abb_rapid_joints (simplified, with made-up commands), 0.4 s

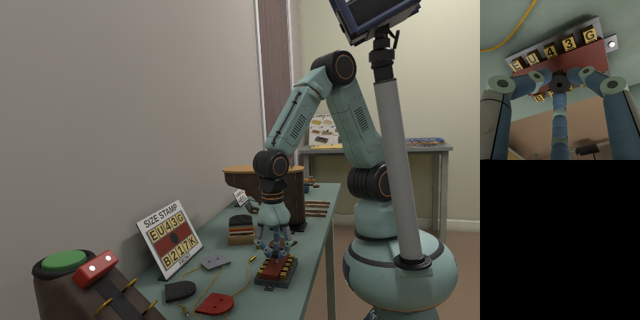R joints -43 7 127 -10 40 -161, 258 242 67, 1 -2 -100, -85 -52 0, 21, tips 0 -19 147, 16 9 147, -17 9 146. Torso joints 276. Base. Camera 89 1107 485, 27 -95 -17, -96 -26 -8
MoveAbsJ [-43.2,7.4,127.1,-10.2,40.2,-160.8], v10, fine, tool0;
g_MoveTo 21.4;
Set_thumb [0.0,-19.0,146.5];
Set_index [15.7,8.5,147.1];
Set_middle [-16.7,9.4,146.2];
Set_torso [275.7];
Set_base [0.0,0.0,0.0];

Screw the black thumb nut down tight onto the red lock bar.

MoveAbsJ [-43.1,8.3,127.4,-10.6,38.9,-160.4], v20, fine, tool0;
g_MoveTo 5.8;
Set_thumb [0.0,-10.9,143.3];
Set_index [5.8,1.4,141.1];
Set_middle [-8.6,3.3,142.0];
Set_base [-0.1,-0.1,0.0];
